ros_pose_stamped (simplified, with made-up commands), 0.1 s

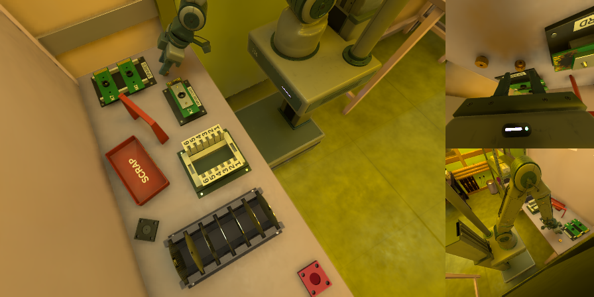R 493 -139 893, 53 -27 -81, 38 92 -5, 40. Base. Camera 546 428 1440, -15 -35 -93, -88 47 -4
pose: {position: {x: 0.4932, y: -0.1393, z: 0.8930}, orientation: {x: 0.178, y: 0.933, z: -0.086, w: 0.300}}
gripper: {position: 0.0397}
base: {forward: 0.0000, left: 0.0000, turn_left: 0.000}

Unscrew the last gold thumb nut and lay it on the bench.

pose: {position: {x: 0.4942, y: -0.1395, z: 0.8990}, orientation: {x: 0.038, y: 0.967, z: -0.104, w: 0.231}}
